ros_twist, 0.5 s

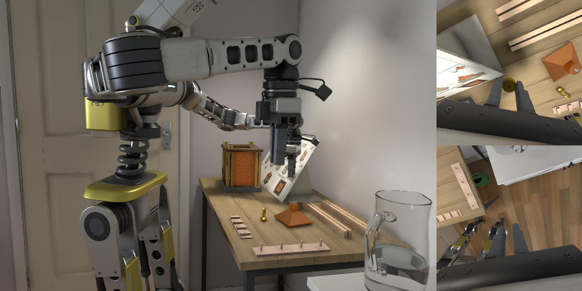R 449 -223 1087, 0 0 -100, 38 -92 0, 16. L 463 401 915, 0 0 -100, -17 -98 0, 25. Base. Camera 496 -850 1199, -26 95 -14, 96 27 2

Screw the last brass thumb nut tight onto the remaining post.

right_twist: {linear: {x: 0.000, y: 0.000, z: 0.000}, angular: {x: 0.00, y: 0.00, z: 0.00}}
right_gripper: {position: 0.016}
left_twist: {linear: {x: -0.104, y: 0.101, z: 0.086}, angular: {x: -0.01, y: 0.01, z: 0.72}}
left_gripper: {position: 0.012}
cmd_vel: {linear: {x: 0.000, y: 0.000}, angular: {z: 0.000}}
